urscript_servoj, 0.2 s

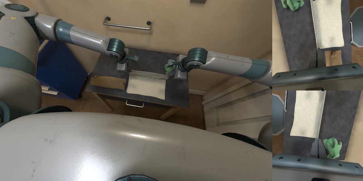R joints 68 46 -88 128 54 -78 -7, 520 -158 896, 28 14 -95, 96 0 28, 2. L joints 84 38 -109 125 55 -67 5, 525 118 891, 27 -14 -95, -96 0 -27, 2. Torso joints 770. Base. Camera 115 9 1472, 41 6 -91, 15 -99 0
servoj([1.1841, 0.7988, -1.5380, 2.2354, 0.9415, -1.3653, -0.1217]) # right
rq_move(251) # right
servoj([1.4638, 0.6596, -1.8972, 2.1886, 0.9635, -1.1778, 0.0867]) # left
rq_move(251) # left
set_torso([0.770])
set_base([0.000, 0.000, 0.0000])

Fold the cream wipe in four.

servoj([1.1024, 0.8102, -1.5845, 2.3668, 0.6831, -1.4225, 0.0007]) # right
rq_move(249) # right
servoj([1.3878, 0.6551, -1.9295, 2.3171, 0.7017, -1.2932, 0.2503]) # left
rq_move(249) # left
set_base([0.000, 0.000, 0.0002])
